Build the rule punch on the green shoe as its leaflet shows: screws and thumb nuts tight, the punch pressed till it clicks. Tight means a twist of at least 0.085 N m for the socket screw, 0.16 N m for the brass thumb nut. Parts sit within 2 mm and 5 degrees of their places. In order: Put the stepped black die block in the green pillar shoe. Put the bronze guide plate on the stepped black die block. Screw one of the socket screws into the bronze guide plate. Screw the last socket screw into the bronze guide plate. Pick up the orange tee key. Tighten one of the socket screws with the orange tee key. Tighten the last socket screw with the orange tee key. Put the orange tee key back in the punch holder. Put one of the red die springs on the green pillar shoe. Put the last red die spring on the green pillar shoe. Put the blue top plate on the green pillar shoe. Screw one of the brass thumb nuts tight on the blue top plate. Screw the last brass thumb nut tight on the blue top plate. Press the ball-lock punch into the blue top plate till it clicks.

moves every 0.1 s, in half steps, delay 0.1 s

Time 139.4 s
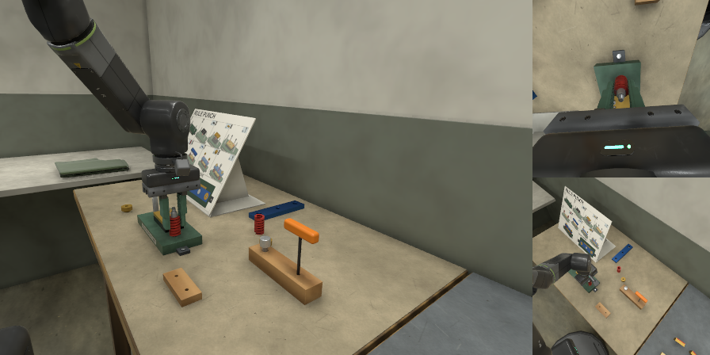C516 R451575407500600500420500440024e421444357

hold
hold
R500500500500500500526
hold
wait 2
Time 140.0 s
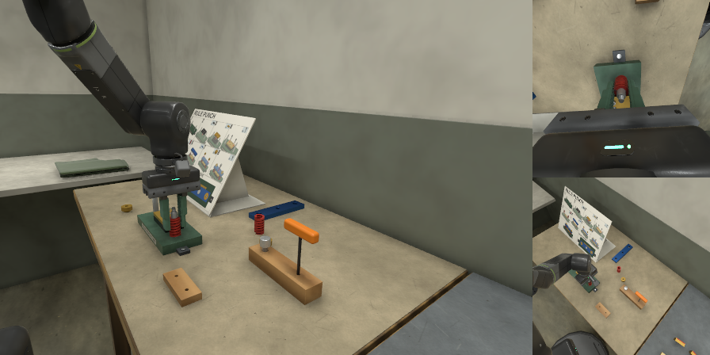C516 R451576407500600500420500440032e421444358

R499500497
hold
R499488497
R499466497
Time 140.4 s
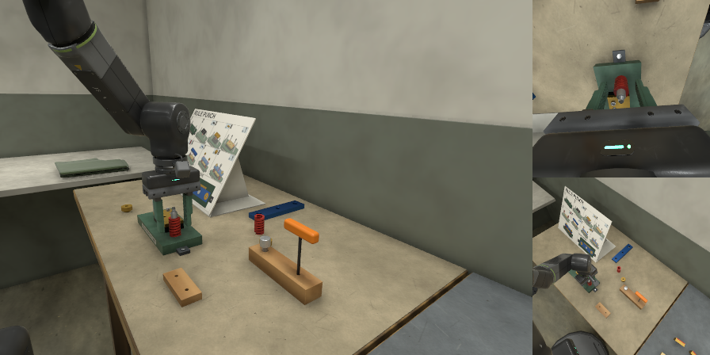C516 R451576407500600500420500440050e421444358

R501444498
R501428498
R514426503500502500500
R541436513
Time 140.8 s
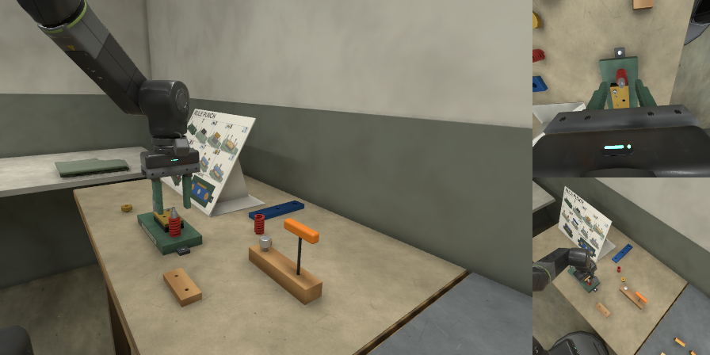C516 R451563407500600500420500440050e419440351

R570456522500504500500
R589478530498506499500
R598494533498508499500
R603504533500508500500
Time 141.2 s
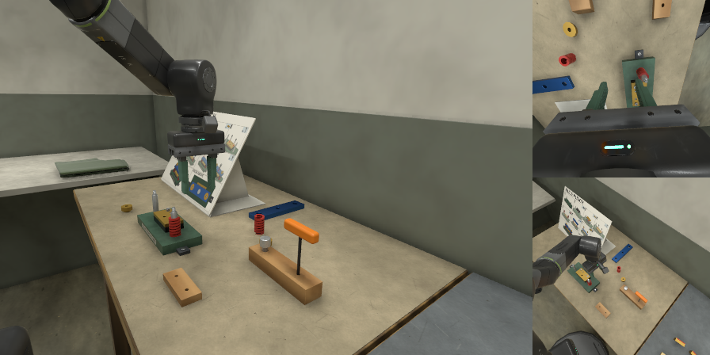C516 R466555413500600500418500443050e424440350

R603510533500508500500
R601516532501508498500
R590528530501506498500
R575538525501504498500
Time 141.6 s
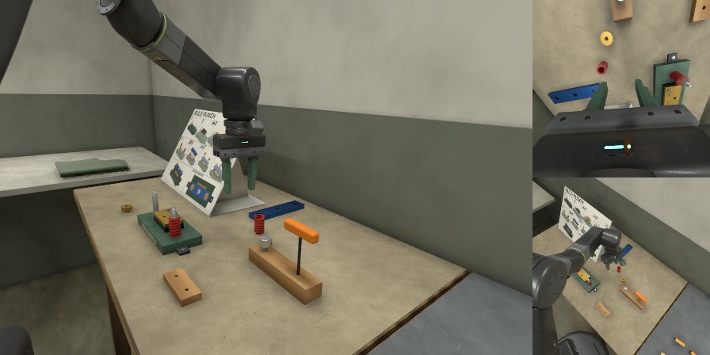C516 R488558421500600500414500448050e436449359

R551542516501504498500
R524538506
R505526498
hold
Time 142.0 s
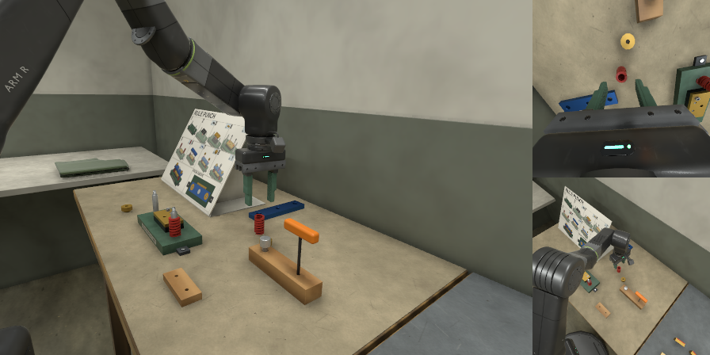C516 R498567424500600500413500450050e444458366

hold
hold
hold
R499518497
R499536497
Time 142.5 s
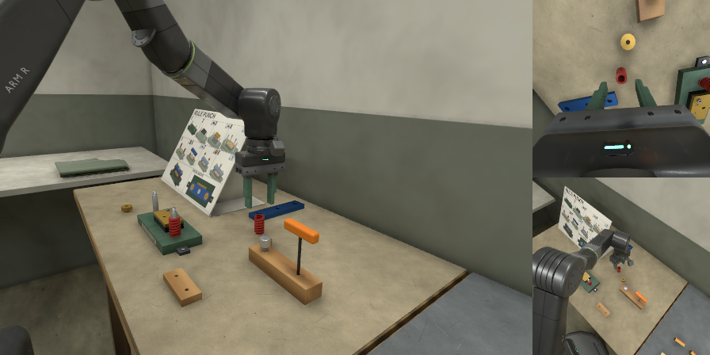C516 R498568424500600500413500450050e445459367

R499544497
R499542497
R499538497
R499530497
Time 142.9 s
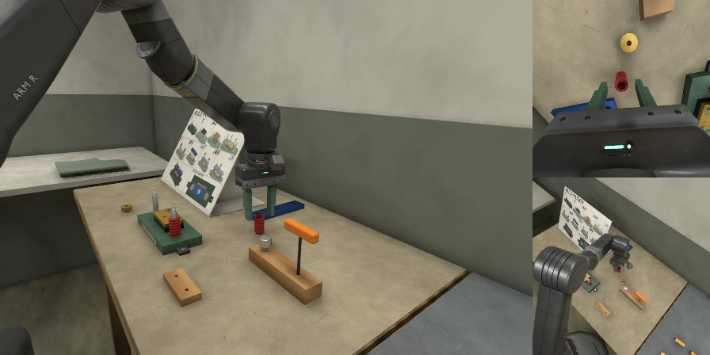C516 R498577424500600500413500450050e447462370

R498516499
hold
R499498497
hold
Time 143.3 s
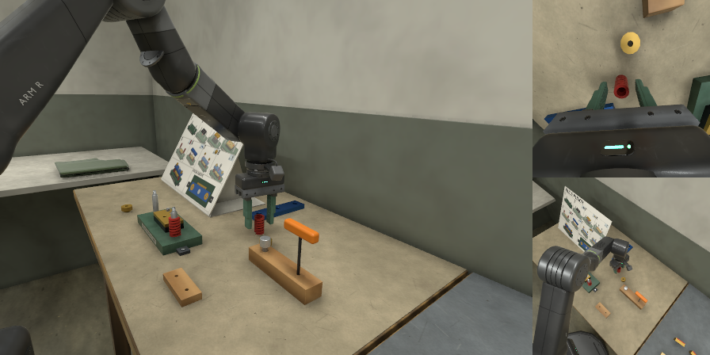C516 R497581424500600500413500450050e447464371

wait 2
R498498499500500500460
R499498497500500500460
R499498497500500500460
hold
R498498499502500501469
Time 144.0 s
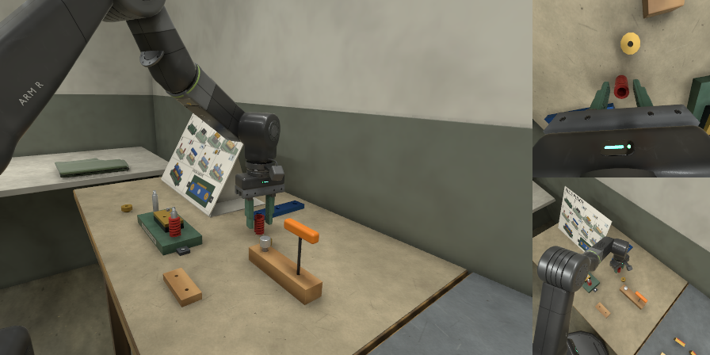C516 R498581424500600500413500450031e448465371

hold
R496486498500500500500
R489466499
R470448502500498500500
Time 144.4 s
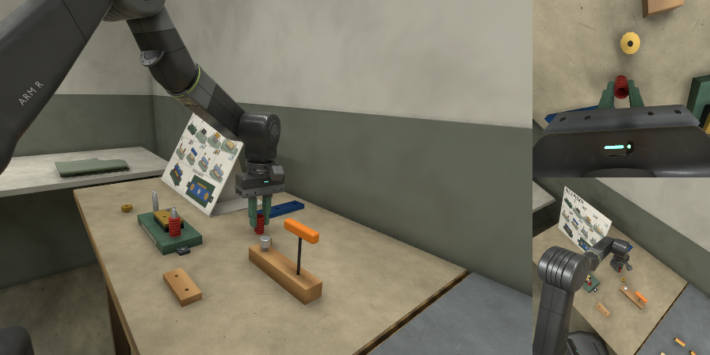C516 R497580424500600500413500450023e447464371

R444438506500496500500
R421438512500496500500
R405442512500496500500
R397448515500494500500
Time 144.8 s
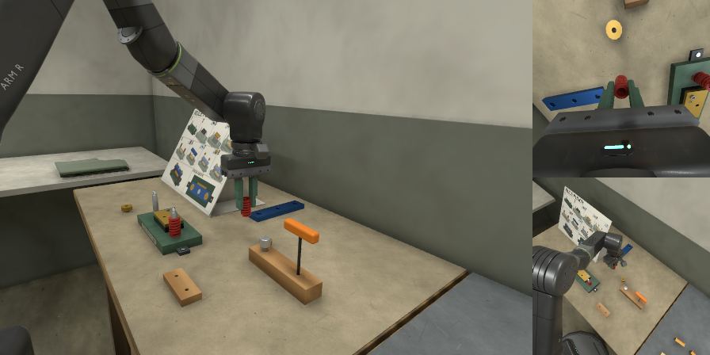C516 R484567426500600500414500448023e435454365

R391454516500494500500
R389456517499494502500
R387456516499494502500
R388458514502494501500
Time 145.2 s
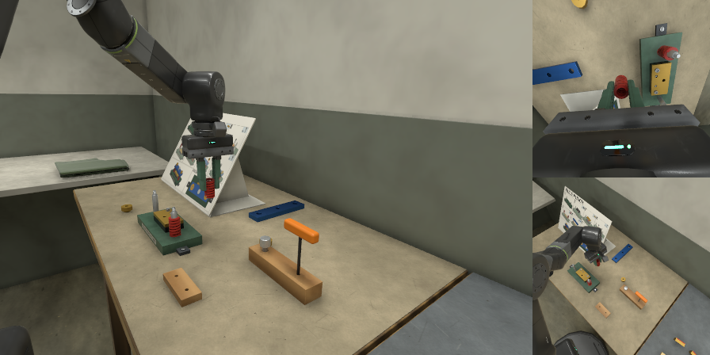C516 R461557430500600499417500444023e422447361

R389464515502496501500
R397478515499496502500
R407498513499496502500
R431516510
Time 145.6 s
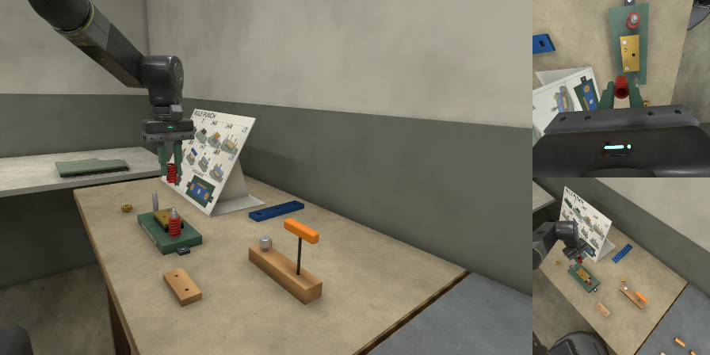C516 R438552433500600499419500441023e411444359

R464528503
R491526500
R501514498
R501502498
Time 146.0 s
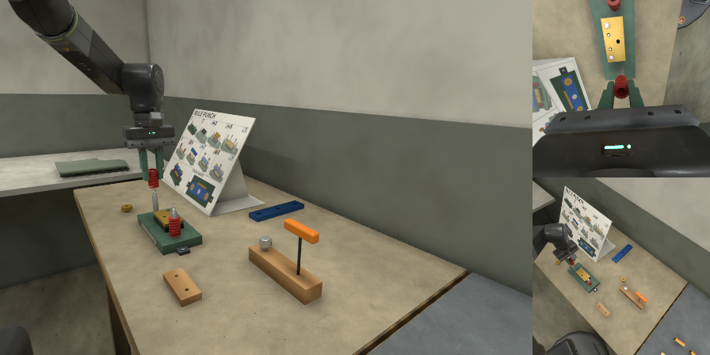C516 R430556434500600500419500441023e410445361

hold
hold
R499508497
R499518497
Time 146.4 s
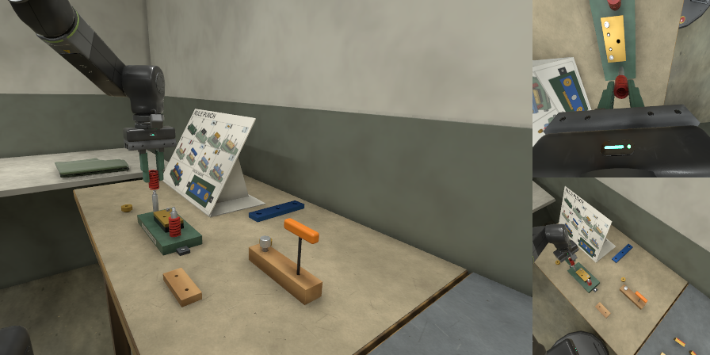C516 R431557434500600500419500441023e410445361

R499524497
R501526498
R499538497
R499548497
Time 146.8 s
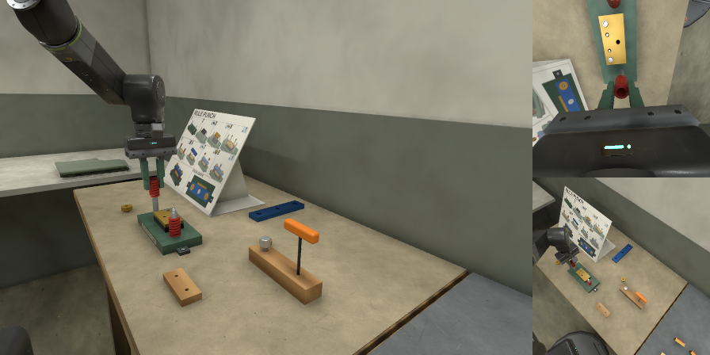C516 R431563434500600500419500441023e410447363

R499550497
R501546498
R501534498501500498500
R499522497
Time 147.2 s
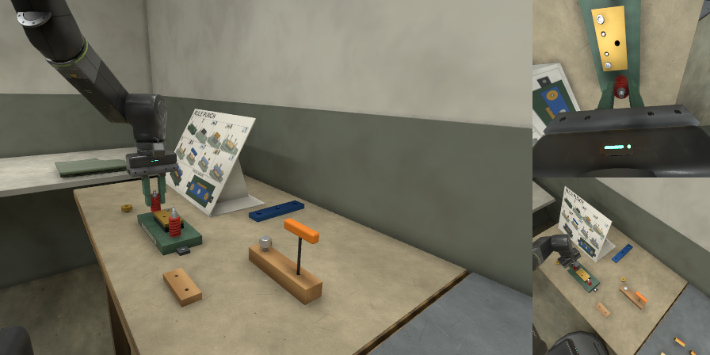C516 R431574434500600500419500441023e410452370

R499510497
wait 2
R501502498500500500540
R501500498500500500540
R501500498500500500540
R501500498500500500540
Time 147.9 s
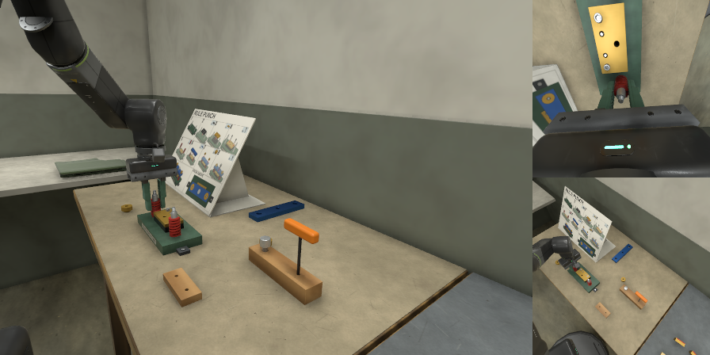C516 R430576434500600500419500441023e410452370

R499502497500500500540
R499500497500500500521
hold
hold
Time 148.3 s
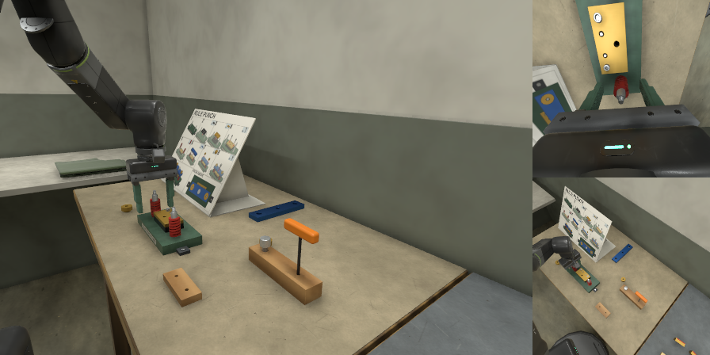C516 R430576434500600499419500441068e410453371

R501486498
R501462498
R501438498
R501420498501496498500
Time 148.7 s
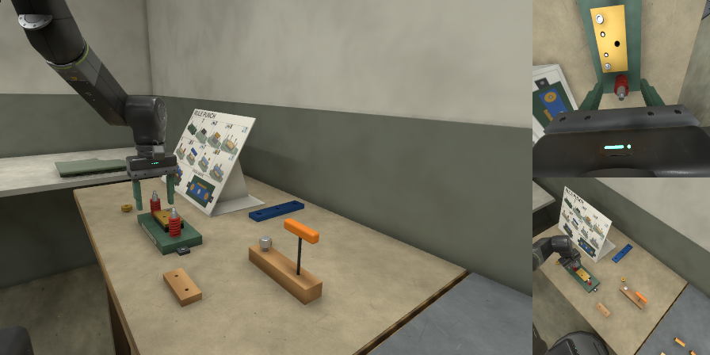C516 R431573434500600499419500441068e410451369

R523422492502486496500
R559440484503474495500
R592466477504460493500
R609490475506448489500
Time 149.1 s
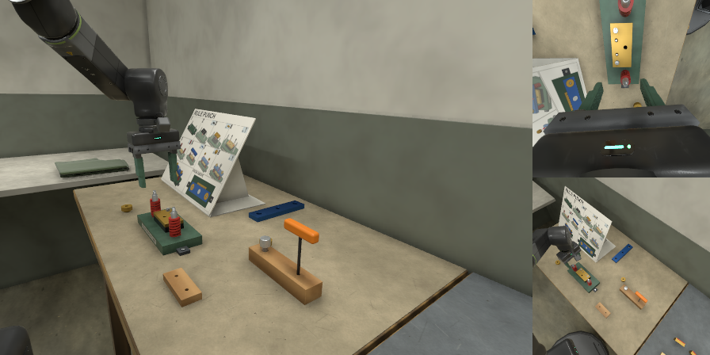C516 R436557433503600501426503433068e412445360

R617506477505440487500
R622512484502434483500
R624516498501428480500
R622516518501426478500
